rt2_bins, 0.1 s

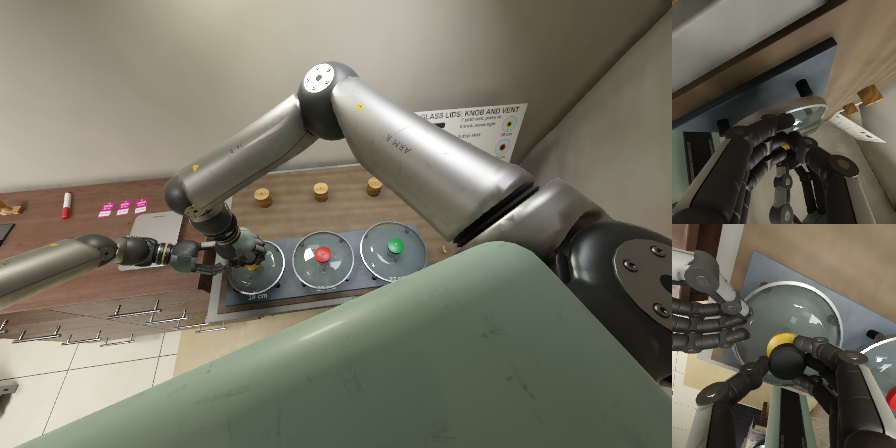R 442 117 118, 0 0 -100, 23 -97 0, 35, tips 0 -23 144, 23 19 146, 0 29 147, -23 15 144. L 480 184 82, -21 -79 -57, 76 -50 42, 0, tips 0 12 144, 23 2 144, 0 -3 145, -23 -3 146. Base. Camera 115 -23 738, 47 -20 -86, -38 -92 0

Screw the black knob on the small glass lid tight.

0 129 128 128 127 128 86 213 128 128 128 128 128 128 128 128 128 128 128 128 128 128 128 128 128 128 255 128 128 128 128 128 128 128 128 128 128 128 128 128 128 128
